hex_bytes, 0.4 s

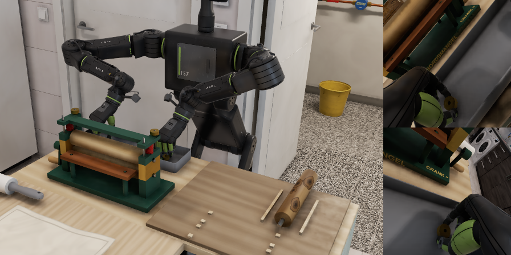R -300 766 1511, 0 100 1, -73 0 -69, 10, tips 15 28 124, 15 63 125, 7 44 66, -10 41 58, -21 40 53. L -69 767 1398, 1 100 0, 72 0 69, 11, tips 16 -27 124, 15 -63 125, 7 -44 69, -10 -40 61, -21 -40 55. Base. Camera 1648, 1 42 91, 100 -3 0

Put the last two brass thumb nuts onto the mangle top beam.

80981260D800800800FFF80080080080080080080180D7E680180D7F87FB80C7F37F27F0610800800800FFF8008008008008008008017FF7DD8017F37DF7FA8037EE800800800
